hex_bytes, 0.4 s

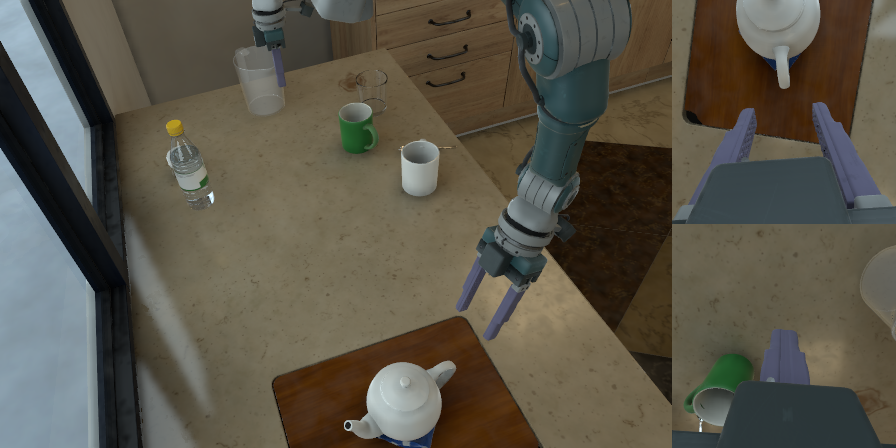R -185 696 1129, 0 100 0, -23 0 97, 0. L 147 697 464, -32 93 -20, -53 0 85, 48. Camera 862, -6 72 69, 100 8 0

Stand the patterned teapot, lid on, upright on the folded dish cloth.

done
